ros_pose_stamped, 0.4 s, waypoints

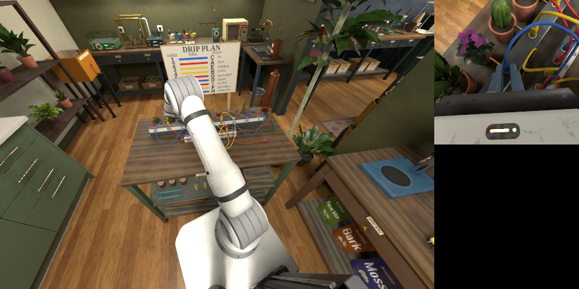R 737 -84 94, 26 -61 -75, -92 -39 -1, 12. Base. Head -26 49. Camera -10 116 720, 59 -29 -75, -45 -90 0
pose: {position: {x: 0.7367, y: -0.0839, z: 0.0941}, orientation: {x: 0.780, y: -0.517, z: 0.297, w: 0.191}}
gripper: {position: 0.0115}
base: {forward: 0.0000, left: 0.0000, turn_left: 0.000}
head: {pan: -0.461, tilt: 0.855}

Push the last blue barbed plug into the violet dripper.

pose: {position: {x: 0.7371, y: -0.0849, z: 0.0866}, orientation: {x: 0.784, y: -0.521, z: 0.285, w: 0.184}}
gripper: {position: 0.0001}
base: {forward: -0.0002, left: 0.0000, turn_left: 0.000}
